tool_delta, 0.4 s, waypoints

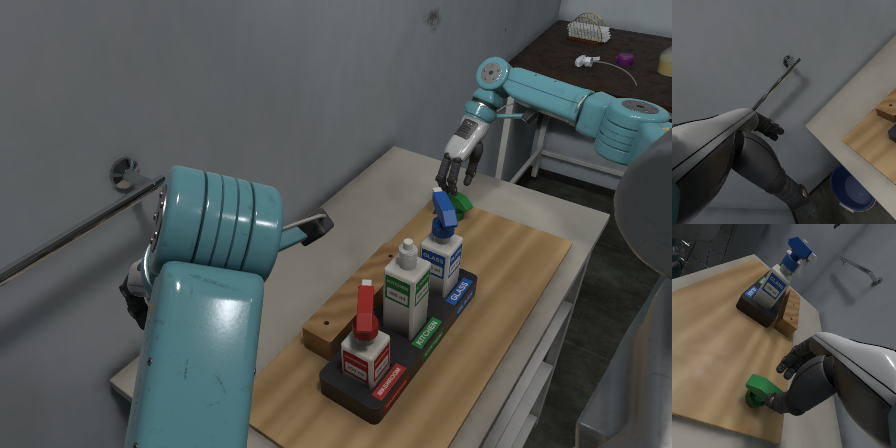R 229 667 972, 0 100 0, -77 0 -64, 33, tips 15 23 125, 21 71 126, 5 71 125. L -152 406 348, 0 100 0, 76 0 -65, 96, tips 15 12 123, 21 -106 124, 4 -106 125. Base. Camera 764, -2 62 79, 100 4 0

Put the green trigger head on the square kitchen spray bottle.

R499500510501500500496t500503500i500497500m499498500 L500500500 B500500500
